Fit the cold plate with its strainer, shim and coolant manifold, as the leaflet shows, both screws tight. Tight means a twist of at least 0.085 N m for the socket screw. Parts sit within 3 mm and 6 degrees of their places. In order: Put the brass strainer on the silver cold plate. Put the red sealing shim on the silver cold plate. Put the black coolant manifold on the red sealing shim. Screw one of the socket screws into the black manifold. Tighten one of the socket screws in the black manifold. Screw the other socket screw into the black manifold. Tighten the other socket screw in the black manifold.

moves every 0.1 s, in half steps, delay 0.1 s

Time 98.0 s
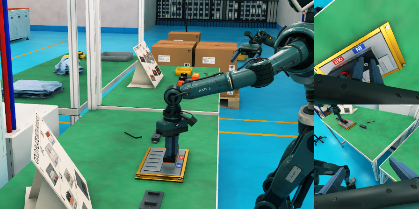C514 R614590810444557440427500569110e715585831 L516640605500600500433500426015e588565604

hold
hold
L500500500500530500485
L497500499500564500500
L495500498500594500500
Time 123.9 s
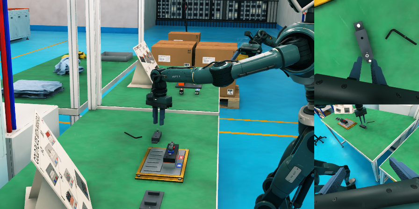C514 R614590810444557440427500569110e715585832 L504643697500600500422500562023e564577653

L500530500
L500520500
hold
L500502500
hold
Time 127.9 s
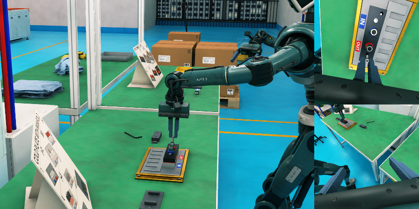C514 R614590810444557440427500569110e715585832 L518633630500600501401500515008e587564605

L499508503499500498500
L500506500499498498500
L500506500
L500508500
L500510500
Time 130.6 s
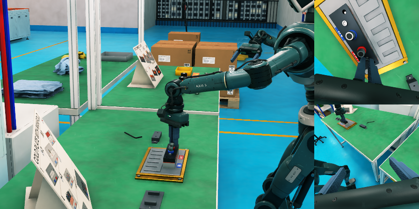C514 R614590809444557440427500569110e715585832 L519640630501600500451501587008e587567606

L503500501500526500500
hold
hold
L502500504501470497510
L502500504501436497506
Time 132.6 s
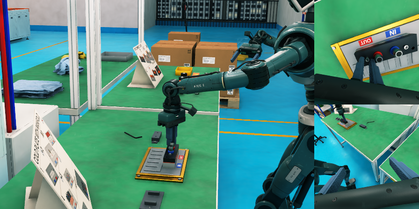C514 R614590810444557440427500569110e715585831 L516640630501600500430501428009e585568608

L505500502500592500500
L505500502500612500500
L507500501502622499500
L506500500503624501500
L506500498503626501500
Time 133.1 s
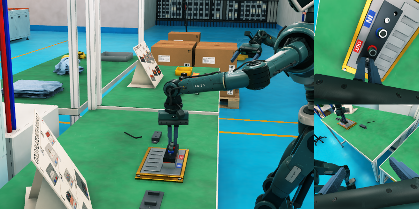C514 R614590810444557440427500569110e715585831 L518640631501600500402501517008e586568607

L505500496501624502500e504492494
L505500496500624500500
L504500494500616500500
L501500497501576502500
hold
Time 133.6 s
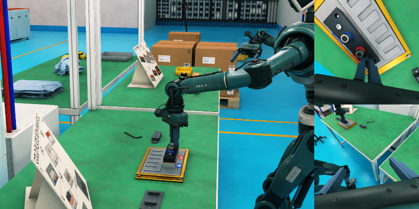C514 R614590810444557440427500569110e715585832 L519640630501600499460501592008e587567605

L500500500500504500500
hold
hold
L498500501500470500510
L497500503500436500506
L497500503500406500500
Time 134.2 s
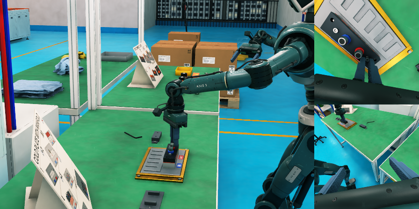C514 R614590810444557440427500569110e715585832 L519640630501600500449501586015e587567606

L495500504499388498500e497496503
L495500504499378498500
L493500503498376501500
L494500500497376499500
L493500499499376498500
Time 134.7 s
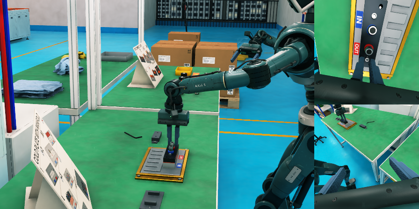C514 R614590810444557440427500569110e715585832 L518640631501600499400501501014e585567607

L493500499500376500500
L494500496498384501500
L497500497500426500500
L499500498500472500500
hold
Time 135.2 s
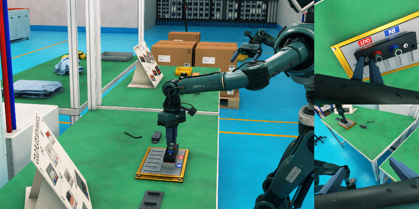C514 R614590810444557440427500569110e715585832 L516640630501600500436501423014e585568607

L500500500500500500500
L500500500500504500486
L501500502500530500500
L503500503500562500500
L503500503500592500500e501490497
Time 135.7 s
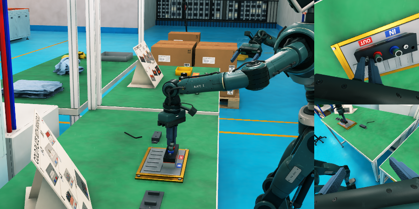C514 R614590810444557440427500569110e715585832 L516640631501600500426501432009e585568607

L505500502500612500500
L507500501503622501500
L506500500503624501500
L506500500500624500500
L506500498500624500500
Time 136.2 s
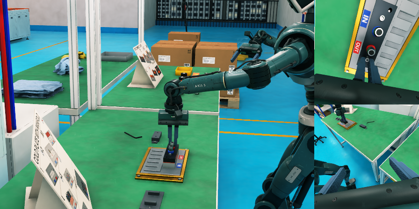C514 R614590810444557440427500569110e715585832 L518640631501600500404501528008e586567606

L505500496502626499500
L504500494502616499500
L503500497501576502500
hold
L500500500
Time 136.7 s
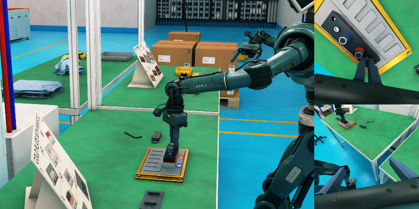C514 R614590810444557440427500569110e715585832 L519640630501600499462501592008e587567605

hold
L500500500500496500510
L499500503500470500506
L497500503500438500500e495498504
L497500503499408498500
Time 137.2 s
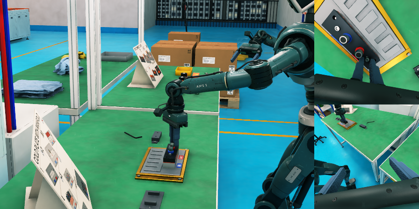C514 R614590810444557440427500569110e715585832 L519640630501600500443501582014e587567606

L495500504499388498500
L495502504500378500500
L493500503498376501500
L494500500497376499500e495496504
L493500499499374498500
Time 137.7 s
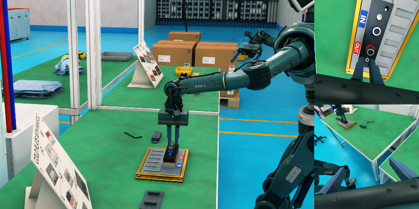C514 R614590810444557440427500569110e715585832 L518640631501600499400501490014e585567607

L492498497500376500500
L494500496500384500500
L497500497498426501500
L499500498500470500500
hold
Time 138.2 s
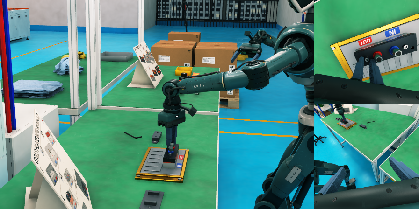C514 R614590810444557440427500569110e715585832 L516640630501600500436500423014e585568607

hold
L501500502500532500485
L503500503500564500500
L506500504500594500500
L505500502500612500500
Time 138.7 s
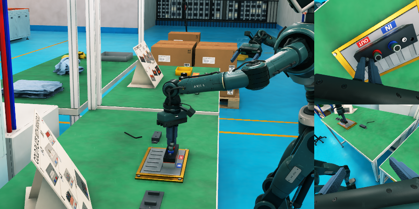C514 R614590810444557440427500569110e715585832 L517640631501600500412501453009e585568607

L507500501500622500500
L506500500503624501500e506488493
L506500500503626501500
L506500498500624500500
L505500496500624500500
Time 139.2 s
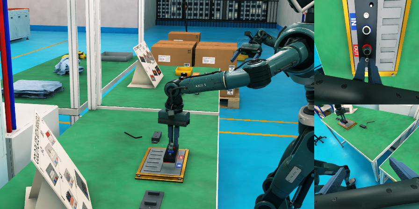C514 R614590809444557440427500569110e715585832 L519640631501600499419501558009e586567606

L504500494502616499500
L503500497501574502500
L501500497501530502500
L500500500500506500500
hold
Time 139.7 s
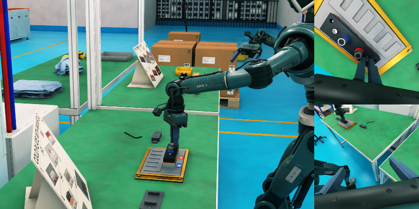C514 R614590810444557440427500569110e715585832 L519640630501600500462501593009e587566605

hold
L499500503500470500510
L497500503500436500506
L497500503500406500500
L495500504499388498500
